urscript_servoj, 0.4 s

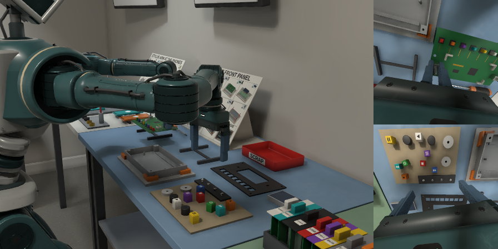R joints 91 73 -91 112 -89 90 -141, 403 -348 129, -1 0 -100, 0 100 0, 110. L joints 84 12 -87 66 83 -90 43, 547 42 92, 0 1 -100, 20 98 1, 13. Torso joints 381. Base. Camera -311 -1129 507, 61 75 -27, 78 -63 0
servoj([1.5955, 1.2778, -1.5954, 1.9573, -1.5614, 1.5768, -2.4629]) # right
rq_move(0) # right
servoj([1.4645, 0.2034, -1.5125, 1.1550, 1.4541, -1.5691, 0.7511]) # left
rq_move(224) # left
set_torso([0.381])
set_base([0.000, 0.000, 0.0000])

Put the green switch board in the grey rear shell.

servoj([1.5995, 1.2781, -1.5929, 1.9579, -1.5580, 1.5818, -2.4627]) # right
servoj([1.4621, 0.0630, -1.5242, 1.2502, 1.4556, -1.5749, 0.9873]) # left
rq_move(254) # left
set_torso([0.379])
